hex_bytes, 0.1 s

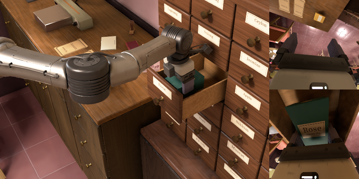R 100 758 932, 9 99 5, 53 0 -85, 69. L -216 562 1450, 0 100 0, 67 0 -75, 94. Base. Camera 1079, -4 64 77, 100 6 0

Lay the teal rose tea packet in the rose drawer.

7F5800867800800800497800800800800800800000800800800
